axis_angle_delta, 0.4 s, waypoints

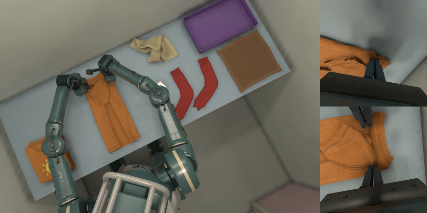R 613 -84 819, 0 21 -98, 100 1 0, 5. L 620 35 819, 0 -20 -98, 100 0 0, 4. Base. Camera 199 -188 2061, 12 -6 -99, -45 -89 0

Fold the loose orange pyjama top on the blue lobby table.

right position: -1.3 -0.4 4.0; rotation: 0.89 0.23 0.40 0.4; gripper: 0.0
left position: -0.9 0.5 4.0; rotation: -0.15 -0.49 -0.86 0.4; gripper: 0.0
base: 0.0 0.0 0.0
